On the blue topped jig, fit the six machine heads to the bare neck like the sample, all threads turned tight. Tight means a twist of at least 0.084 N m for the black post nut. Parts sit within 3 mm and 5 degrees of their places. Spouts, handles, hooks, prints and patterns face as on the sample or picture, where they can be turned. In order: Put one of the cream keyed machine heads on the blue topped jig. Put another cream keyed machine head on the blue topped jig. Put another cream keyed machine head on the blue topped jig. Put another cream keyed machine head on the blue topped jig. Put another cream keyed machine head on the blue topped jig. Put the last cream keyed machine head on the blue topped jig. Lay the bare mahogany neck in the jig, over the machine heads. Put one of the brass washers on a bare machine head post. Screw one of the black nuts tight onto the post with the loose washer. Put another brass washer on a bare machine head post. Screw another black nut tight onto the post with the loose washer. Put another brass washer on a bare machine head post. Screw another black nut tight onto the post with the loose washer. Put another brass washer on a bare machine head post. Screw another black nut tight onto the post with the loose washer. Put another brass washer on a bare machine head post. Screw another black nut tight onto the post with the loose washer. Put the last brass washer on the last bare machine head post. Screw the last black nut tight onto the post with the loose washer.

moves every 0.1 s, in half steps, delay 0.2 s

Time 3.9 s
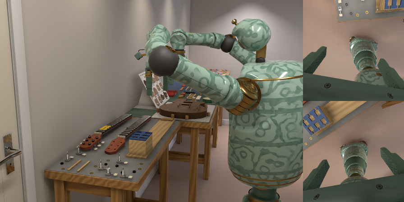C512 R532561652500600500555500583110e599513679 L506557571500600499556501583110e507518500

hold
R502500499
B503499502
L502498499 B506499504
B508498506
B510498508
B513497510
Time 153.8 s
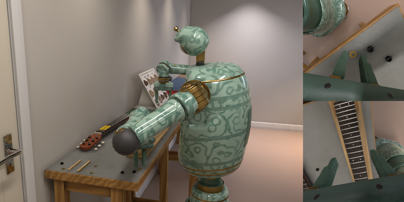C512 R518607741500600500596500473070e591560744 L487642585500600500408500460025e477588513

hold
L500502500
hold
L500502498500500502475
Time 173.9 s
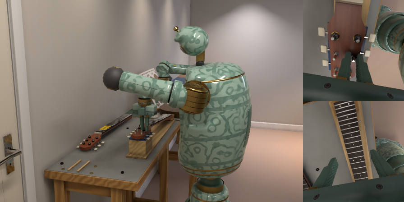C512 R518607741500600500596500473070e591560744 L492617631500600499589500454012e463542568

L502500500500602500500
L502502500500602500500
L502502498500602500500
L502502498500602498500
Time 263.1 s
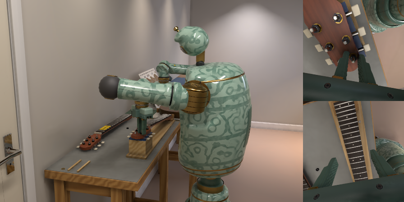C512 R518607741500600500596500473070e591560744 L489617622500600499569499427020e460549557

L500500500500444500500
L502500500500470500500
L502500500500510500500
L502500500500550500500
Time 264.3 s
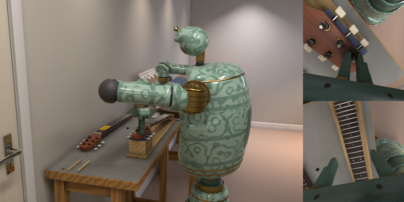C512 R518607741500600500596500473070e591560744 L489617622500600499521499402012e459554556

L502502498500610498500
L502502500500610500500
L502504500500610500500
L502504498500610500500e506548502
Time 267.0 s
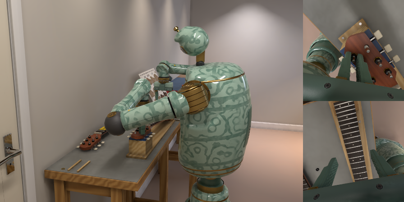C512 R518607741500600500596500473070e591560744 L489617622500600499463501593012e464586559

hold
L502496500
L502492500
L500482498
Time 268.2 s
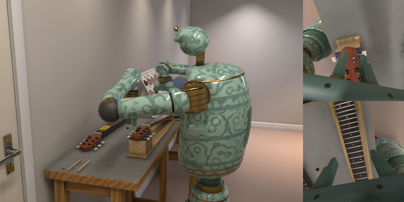C512 R518607741500600500596500473070e591560744 L475604616500600499421501561025e460570550

L412500458500404502500
L414500460500404502500
L414498458500406502500
L414498458500406502500
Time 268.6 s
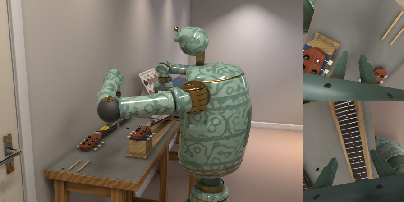C512 R518607741500600500596500473070e591560744 L455605607501600500400501492025e461566537

L414502458500406502500
L414504458500406502500
L414508460500404502500
L414514460500404502500
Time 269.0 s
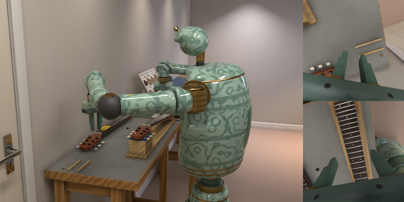C512 R518607741500600500596500473070e591560744 L436605598500600500431500428025e462562531

L416520460500406502500
L418530460500410502500
L428544466500420502500
L440558472500432502500
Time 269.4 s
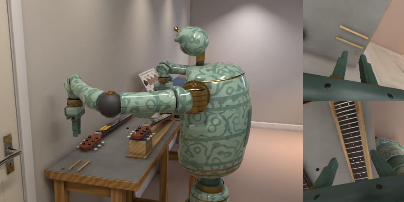C512 R518607741500600500596500473070e591560744 L417609589500600500498500400025e462560532

L458568482500454502500
L478572490500474500500
L492570496500488500500
L498564500
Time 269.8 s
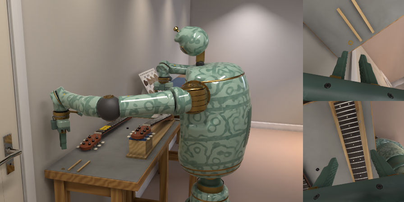C512 R518607741500600500596500473070e591560744 L405622584500600500542500409025e461565537

L502556502
L502548502
L502534500
L502518500
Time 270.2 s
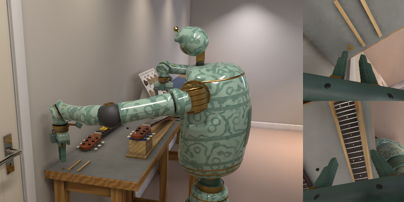C512 R518607741500600500596500473070e591560744 L404635583501600500545500411025e461572539

L500508500
hold
hold
L502500500500498502500
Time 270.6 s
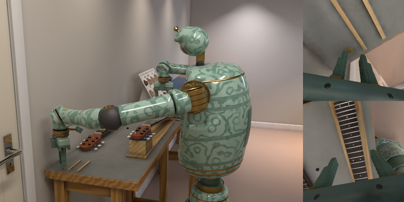C512 R518607741500600500596500473070e591560744 L404639584500600500544500410025e462575540

L500504504500490502500
L498510508498484500500
L498520510498480500500
L498526510500478500500
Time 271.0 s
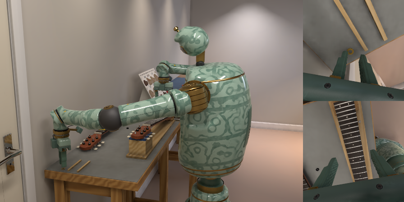C512 R518607741500600500596500473070e591560744 L404640584500600500549500413025e462575540

L498522506502484500500
L500512502
L500504500
hold
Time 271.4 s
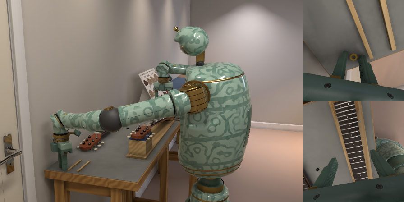C512 R518607741500600500596500473070e591560744 L403645586500600500560500420025e462577544

hold
L500502498500502500475
hold
hold
hold
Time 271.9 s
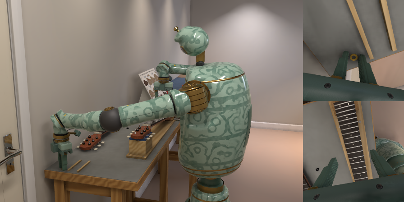C512 R518607741500600500596500473070e591560744 L403645586500600500559500419014e462577544

hold
hold
L500492500
L504480502498498500500
L526464514500486500500e498474474
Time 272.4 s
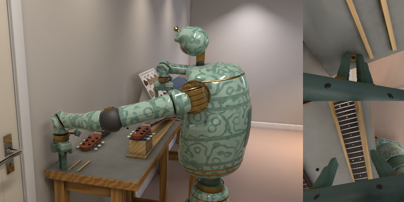C512 R518607741500600500596500473070e591560744 L403645586500600500559500419014e462577544

L554454526500472500500
L580452538500460500500
L598454548500452498500
L606456554500446498500
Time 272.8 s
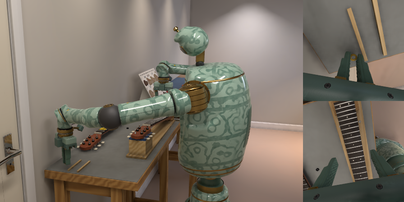C512 R518607741500600500596500473070e591560744 L409638589499600500568500426014e462573539

L606454554502446498500
L606454554502446498500
L608454554500446498500
L610454556500446498500
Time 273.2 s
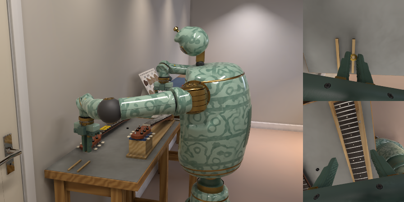C512 R518607742500600500596500473070e591560744 L431628600499600500590501457014e462565534

L608452556502444498500
L608452554502444496500
L608454554500446496500
L600458550500450498500
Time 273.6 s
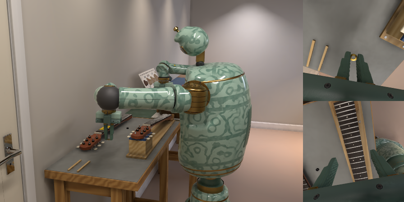C512 R518607741500600500596500473070e591560744 L454619611499600500600501498014e460554539

L590462544500456498500
L568470534500468498500
L542482520500480498500
L520492510502490498500
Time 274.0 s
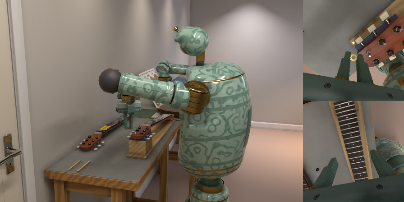C512 R518607742500600500596500473070e591560744 L475610621499600499594501535014e461540552

hold
L502498500500500500500
hold
L500500500
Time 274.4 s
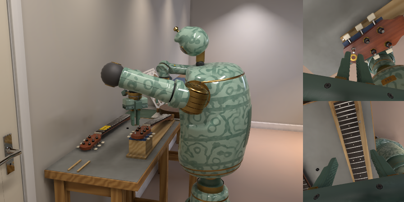C512 R518607741500600500596500473070e591560744 L481607624500600499590500544014e462537556

L500506500
L500512500
L502520500
L502526500
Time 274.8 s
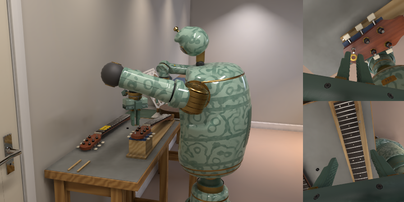C512 R518607741500600500596500473070e591560744 L481608624500600499590500544014e462537556

L502528500
L500526500
L500522500
L500518500
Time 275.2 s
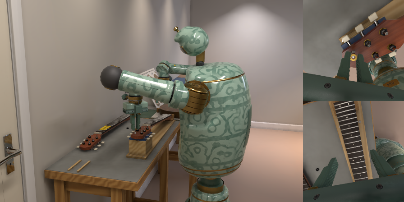C512 R518607741500600500596500473070e591560744 L481613624500600499590500544014e462540557

L500512500
L502508500
hold
hold
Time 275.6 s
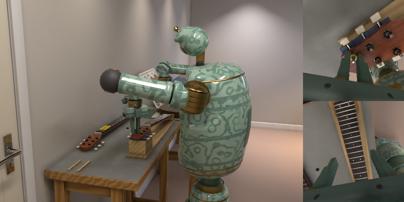C512 R518607741500600500596500473070e591560744 L481617625500600499590500544014e461543558

L500500498
hold
R498500500 L500500500500500500510
R488506498500494500500 L500500500500500500506
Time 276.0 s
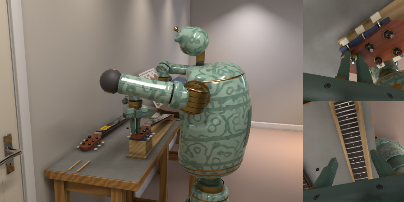C512 R518607741500600500596500473070e591560744 L481618624500600499590500544014e461544558

R474514494500484500500
R452524492500470500500 L502492500
R432536488500460500460 L500482498
R414544484500450500460 L498464496
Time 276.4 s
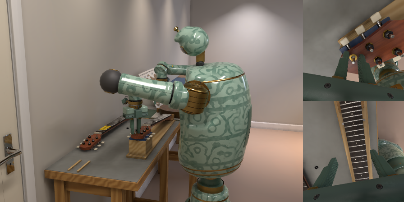C512 R514610741500600500598500481070e588560745 L481618624500600499590500544020e461544557

R402550482500444500460 L496448488500498500500
R398552482500442502484 L486452458500494500500
R400552482500440502500 L474464426500492500500
R400552480500440502500 L468472404500490500500
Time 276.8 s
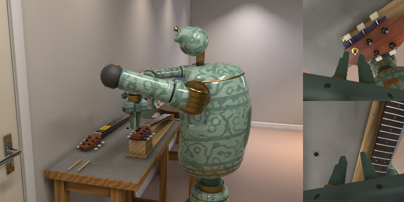C512 R494620737501600500598499520030e569557747 L480609622500600499589500545020e462538555

R400550480500442502500 L464478394500490500500
R412546484500448502500e408510470 L464482392498490500500
R428538488502458502500 L462482390498490500500
R454528492502474502500 L462484390498488500500
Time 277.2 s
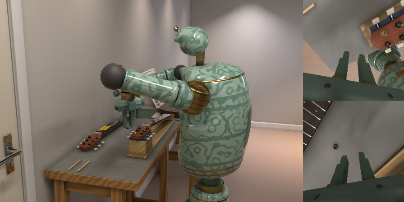C512 R472632733501600499580500560024e545560743 L473603601500600500586500551020e465535533

R480522496500488502500 L464490390498488500500
R496512500500496502500 L468494400498490500500
L472496414498492500500
L478498436498494502500
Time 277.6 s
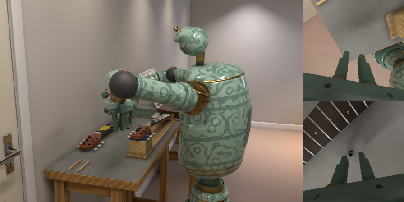C512 R464638731500600500569500573024e534562739 L465600578500600501581499558020e476538509

L486500460498496502500
L494500480498498500500
hold
hold
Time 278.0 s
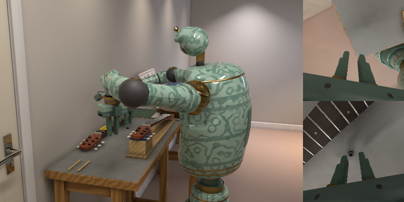C512 R464638731500600500569500573024e534562739 L460600566500600500579500561020e484543498

hold
R498506496500498500500
R496514492
R496522492500498500500
R498526494500498500500
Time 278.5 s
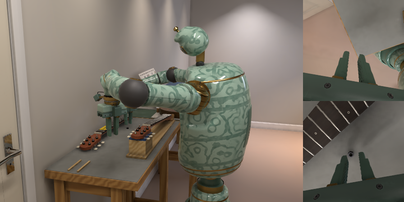C512 R464638731500600500568500573024e533563738 L460600566500600500579500561020e484543497

R500522498
R500514498
hold
R500500500
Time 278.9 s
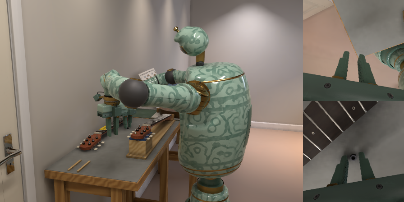C512 R463644730500600500567500574024e532565737 L460600566500600500579500561020e484543497

R502500500500500500477
R502500500
hold
hold
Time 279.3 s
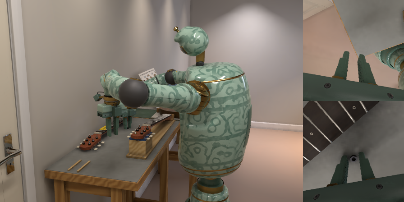C512 R463645730500600500567500574018e532566737 L460600566500600500579500561020e484543497

R500498500
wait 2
R500488500
R502478496500498500500
R506466474500492500500
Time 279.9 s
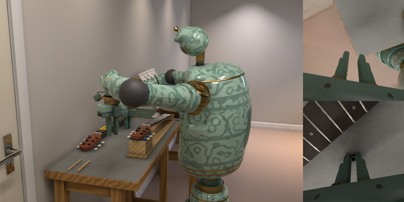C512 R463644730500600500567500574012e532566737 L460600566500600500579500561020e484543497

R508456450500482500500
R512452422500472500500
R516452402500464500500
R518452394498462500500
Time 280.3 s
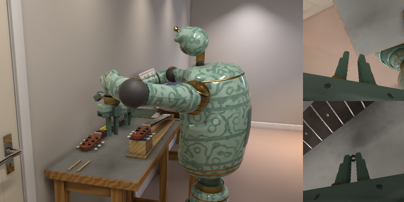C512 R464636722500600500560500580012e533562738 L460600566500600500579500561020e484543497

R516452390498462498500
R516452390498460498500
R516450390500460498500
R518450388500460500500
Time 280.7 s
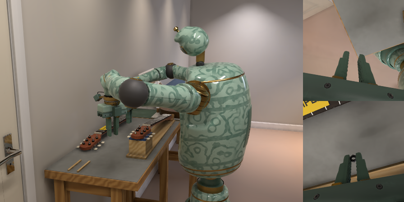C512 R468626699500600500534500594012e530556737 L460600566500600500579500561020e484543497

R518450388498460500500
R516452390498460498500
R516454390498460498500
R518460388498460500500
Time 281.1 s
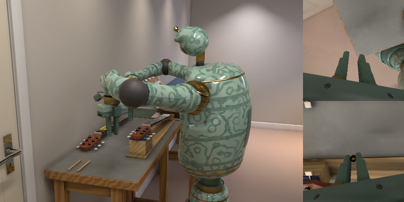C512 R472615675500600500504500600012e521550730 L460600566500600500579500561020e484543497

R518468384498458500500
R518480382500458500500
R518490384500458500500
R516496392498460500500
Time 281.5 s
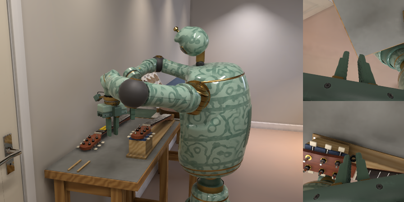C512 R476607650500600500473500596012e509544717 L460600566500600500579500561020e484543497

R514498406498466500500
R512498432498476500500
R508498458498486500500
R502500480498492500500
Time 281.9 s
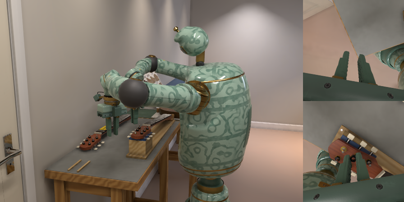C512 R480606628500600501447499585012e499542699 L460600566500600500579500561020e484543497

hold
hold
hold
R502498500
hold
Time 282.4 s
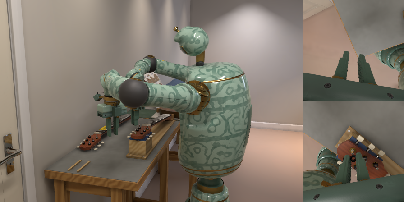C512 R480606624500600500443500582012e497542694 L460600566500600500579500561020e484543497

R502502500
R502510500
R504520500
R504530498500500502500
R502532498
R502528500
